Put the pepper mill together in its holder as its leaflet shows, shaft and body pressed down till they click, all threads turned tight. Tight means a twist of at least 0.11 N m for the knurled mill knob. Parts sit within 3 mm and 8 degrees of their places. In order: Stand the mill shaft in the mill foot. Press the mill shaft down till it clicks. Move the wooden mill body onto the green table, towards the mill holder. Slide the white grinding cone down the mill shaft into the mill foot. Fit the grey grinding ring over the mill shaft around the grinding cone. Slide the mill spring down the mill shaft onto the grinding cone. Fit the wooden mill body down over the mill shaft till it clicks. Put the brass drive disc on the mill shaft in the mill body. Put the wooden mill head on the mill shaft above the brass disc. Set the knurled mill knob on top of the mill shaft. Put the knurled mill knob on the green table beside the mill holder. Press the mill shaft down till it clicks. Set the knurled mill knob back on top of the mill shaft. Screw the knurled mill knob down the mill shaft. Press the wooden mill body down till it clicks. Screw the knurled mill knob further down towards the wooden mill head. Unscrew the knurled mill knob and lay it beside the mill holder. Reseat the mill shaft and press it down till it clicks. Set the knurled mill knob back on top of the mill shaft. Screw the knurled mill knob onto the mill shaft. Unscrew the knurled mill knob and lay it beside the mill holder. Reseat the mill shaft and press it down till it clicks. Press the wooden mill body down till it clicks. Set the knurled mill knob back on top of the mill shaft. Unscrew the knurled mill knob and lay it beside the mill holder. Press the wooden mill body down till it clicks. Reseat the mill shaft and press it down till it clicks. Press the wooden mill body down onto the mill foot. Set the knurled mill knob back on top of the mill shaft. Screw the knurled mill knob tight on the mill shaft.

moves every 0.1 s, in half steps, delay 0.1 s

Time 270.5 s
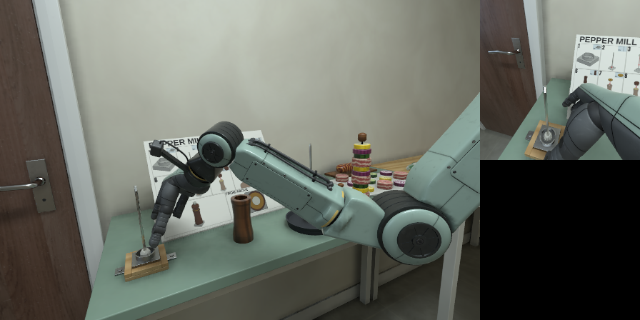C511 R447559374450585483468500595083t519487647i520625648m508553589r487548579e565550341

R508494506t500508501i500497501
R523486517500500503500t500512501i500494501
R540478531498500507500t500511501i500491502
R555470543497500508500t500509500i500490500
R567464551497498508500t500509500i500490500
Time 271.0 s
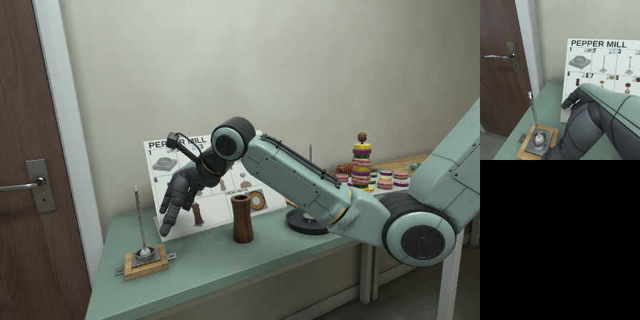C511 R454555379447583482468500595067t520499649i520617650m508553589r487548579e568552342

R574462555497500508500t500511500i500490500
R577460556498502507500t500511500i500490500
R577460556498502507500t500511500i500489500
R578460554498504507500t500511500i500489500
R581462555497504505500t500510500i500489500
